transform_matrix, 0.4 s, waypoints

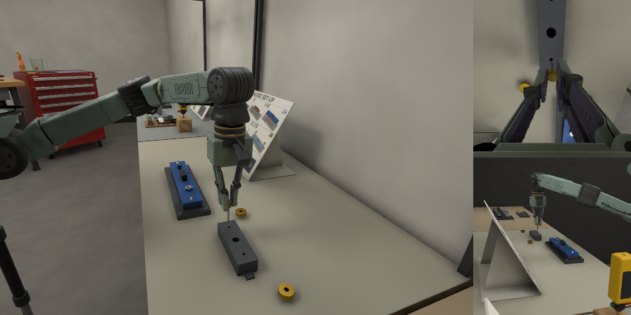R 666 -377 905, 0 0 -100, -99 16 0, 11. Camera 425 -815 1206, 47 80 -37, 86 -50 2
matrix: -0.164 -0.986 -0.004 0.666 -0.986 0.164 0.003 -0.377 -0.002 0.004 -1.000 0.905; gripper: 0.011

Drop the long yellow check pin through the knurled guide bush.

matrix: -0.164 -0.986 -0.004 0.657 -0.987 0.164 0.002 -0.298 -0.001 0.005 -1.000 0.940; gripper: 0.000
